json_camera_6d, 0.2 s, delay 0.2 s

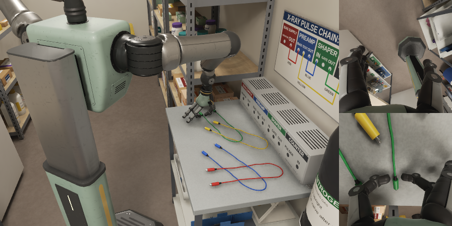R 179 20 1480, -5 82 57, -91 20 -37, 22, tips 0 -20 128, 23 102 129, 0 19 130, -23 102 129. L -445 -290 1409, 4 84 53, 88 22 -42, 126, tips 0 76 145, 23 -74 147, 0 -74 147, -23 -74 147. Camera 819, -4 -84 -54
{"right": {"position": [0.179, 0.020, 1.480], "rotation": [0.415, 0.534, -0.737, -0.909, 0.201, -0.366], "gripper": 0.022, "thumb": [0.000, -0.020, 0.128], "index": [0.023, 0.102, 0.129], "middle": [0.000, 0.019, 0.130], "ring": [-0.023, 0.102, 0.129]}, "left": {"position": [-0.445, -0.290, 1.409], "rotation": [0.472, -0.489, 0.733, 0.881, 0.220, -0.420], "gripper": 0.126, "thumb": [0.000, 0.076, 0.145], "index": [0.023, -0.074, 0.147], "middle": [0.000, -0.074, 0.147], "ring": [-0.023, -0.074, 0.147]}}

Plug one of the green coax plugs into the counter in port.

{"right": {"position": [0.179, 0.019, 1.479], "rotation": [0.415, 0.533, -0.737, -0.908, 0.198, -0.368], "gripper": 0.012, "thumb": [0.000, -0.016, 0.129], "index": [0.023, 0.102, 0.129], "middle": [0.000, 0.013, 0.130], "ring": [-0.023, 0.102, 0.129]}, "left": {"position": [-0.445, -0.290, 1.410], "rotation": [0.472, -0.489, 0.733, 0.881, 0.220, -0.420], "gripper": 0.126, "thumb": [0.000, 0.076, 0.145], "index": [0.023, -0.074, 0.147], "middle": [0.000, -0.074, 0.147], "ring": [-0.023, -0.074, 0.147]}}
